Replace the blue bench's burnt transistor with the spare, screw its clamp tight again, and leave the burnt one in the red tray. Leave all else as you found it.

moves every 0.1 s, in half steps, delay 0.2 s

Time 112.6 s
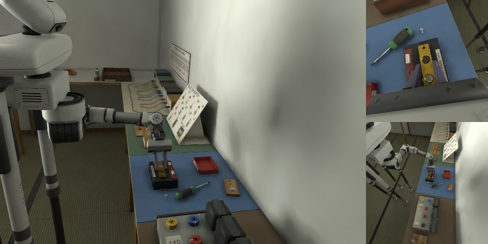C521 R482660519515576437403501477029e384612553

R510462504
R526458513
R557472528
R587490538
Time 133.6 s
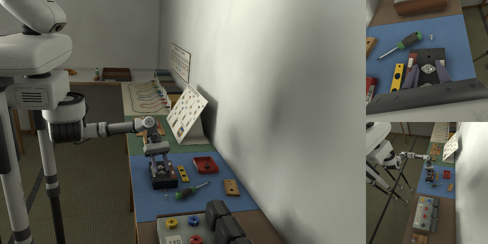C521 R484660514531571437410500456044e378633544

R500498500
R500486500
R500470500
R508458508502502500500
R517454523502506500500
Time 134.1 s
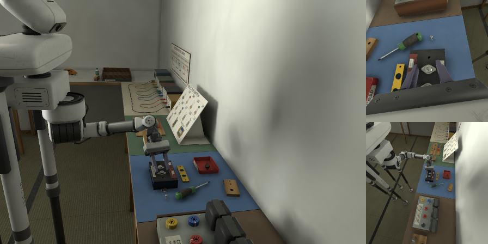C521 R484657514531571437410500456044e378631545

R537468543504510502500
R556488564506516502500
R568502578508520502500
R570510580508520502500
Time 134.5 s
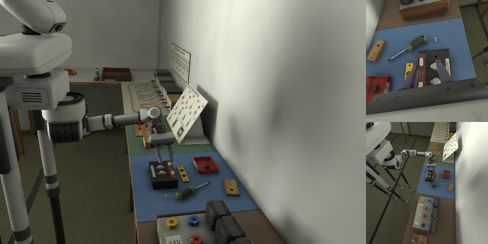C521 R492650523526573437407501463044e389624551

R560526570508516502500
R547544553506512502500
R527550533504508502500
R512544514
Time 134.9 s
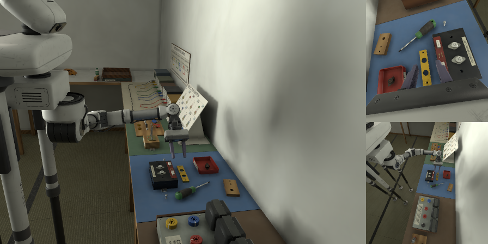C521 R504655537517576437403500475044e408619553

R502526502
R500510500
hold
hold
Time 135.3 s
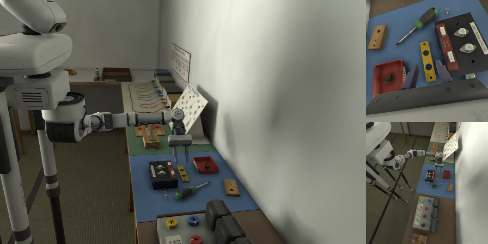C521 R506661539515577438403500476044e410620553

R502512488
R505526476
R507536466
R509540464
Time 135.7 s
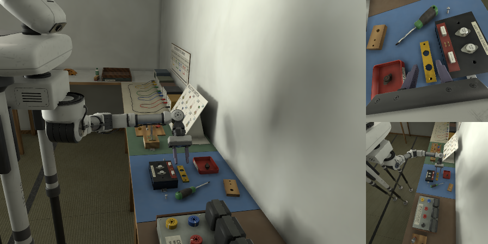C521 R506663537515577438403500476044e410622552

R507532472
R505522482
R502510492
hold
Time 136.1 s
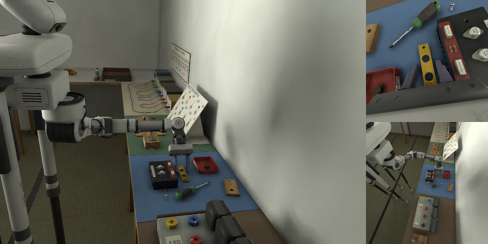C521 R508670531515577438403500476044e411626551

hold
R500500500500500500460
R500500500500500500460
R500500500500500500460
R500498500500500500461
hold
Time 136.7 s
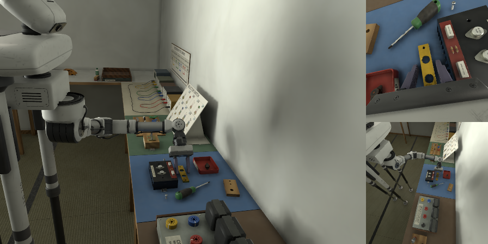C521 R508671531515577438403500476032e411626551

hold
R498496500
R498480502
R498460502
R492432498
